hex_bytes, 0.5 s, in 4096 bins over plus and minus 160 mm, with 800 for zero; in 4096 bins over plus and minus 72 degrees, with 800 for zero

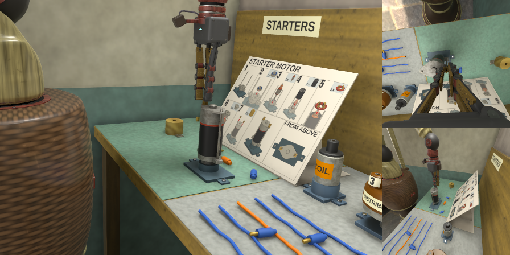R 45 153 865, 0 100 0, -39 0 92, 11. Camera 347, 2 27 96, 100 -6 0

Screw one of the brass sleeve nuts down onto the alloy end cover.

8018078028057F8E8FF1E
